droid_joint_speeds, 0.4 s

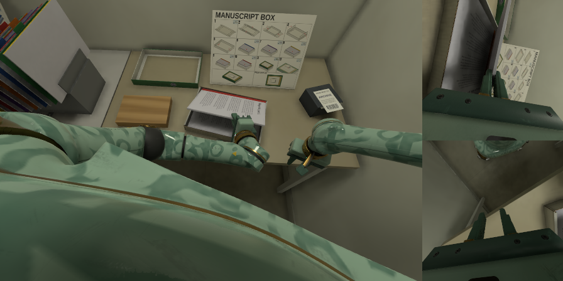R joints 79 28 -123 91 91 -62 91, 410 -165 868, 0 -1 -100, 3 100 -1, 32. L joints 34 7 -79 79 10 -123 47, 471 100 920, 77 51 -39, 42 7 91, 6. Torso joints 459. Base. Camera 90 25 1476, 41 18 -89, 41 -91 0

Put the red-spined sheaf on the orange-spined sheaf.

[0.00, 0.00, 0.00, 0.00, 0.00, 0.00, 0.00, 0.71, -0.03, 0.00, -0.01, -0.02, -0.03, 0.01, 0.02, 0.96, 0.000, 0.000, 0.000, 0.000]
